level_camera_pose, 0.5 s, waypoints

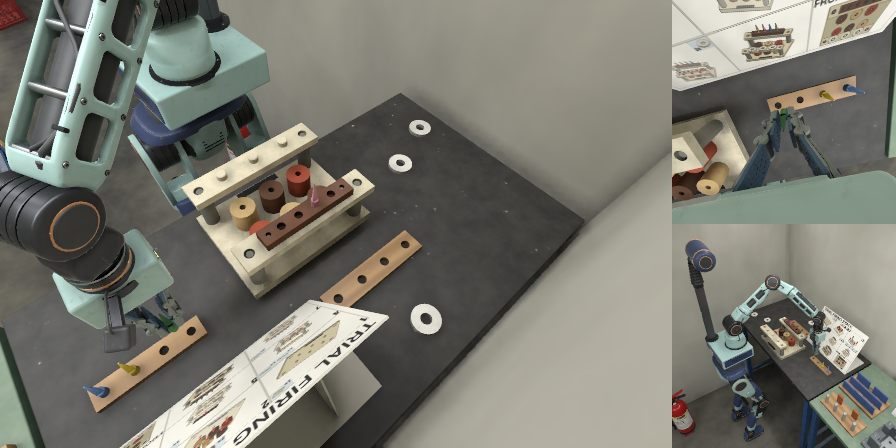R -246 533 164, -1 100 -2, -76 -2 -65, 12. Base. Camera 628, 2 84 54, 100 -3 0
R439633291499600498424498435012 B500500500

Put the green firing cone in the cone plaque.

R472609320500600499424499435000
